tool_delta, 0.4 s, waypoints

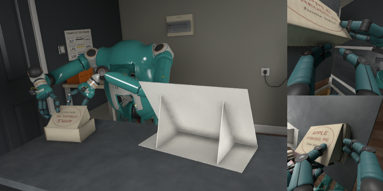R -472 359 1156, 39 81 -44, -85 49 16, 41, tips 0 -30 146, 12 28 147, -12 28 147. L -397 353 1212, -74 65 -18, -67 -70 23, 17, tips 0 18 146, 12 -15 146, -12 -17 146. Base. Camera 471, -2 26 97, 100 9 0

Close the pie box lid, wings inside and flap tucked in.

R483513517487500485505t500498501i500502500m500502500 L489482507500500500502t500500500i500497501m500500500 B500500500
